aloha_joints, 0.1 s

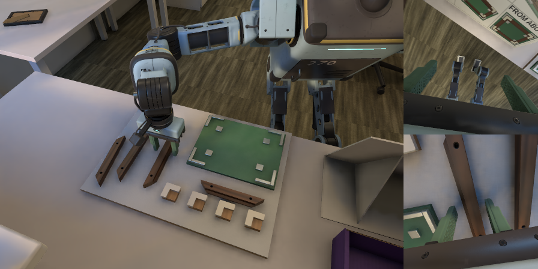R joints 77 83 -29 95 85 -103 27, 446 -568 37, -1 -1 -100, -31 -95 1, 48. L joints 158 23 -83 99 123 -104 82, 427 67 256, 0 0 -100, 0 -100 0, 110. Torso joints 250. Base. Camera 887 -452 628, -64 -2 -77, -1 100 -2
[2.760, 0.403, -1.442, 1.724, 2.142, -1.808, 1.426, 1.00, 1.342, 1.446, -0.498, 1.657, 1.483, -1.801, 0.467, 0.44, 0.250, 0.000, 0.000, 0.000]

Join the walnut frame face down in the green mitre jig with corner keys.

[2.759, 0.403, -1.442, 1.723, 2.142, -1.808, 1.425, 1.00, 1.298, 1.479, -0.504, 1.672, 1.512, -1.734, 0.460, 0.44, 0.250, 0.000, 0.000, 0.000]
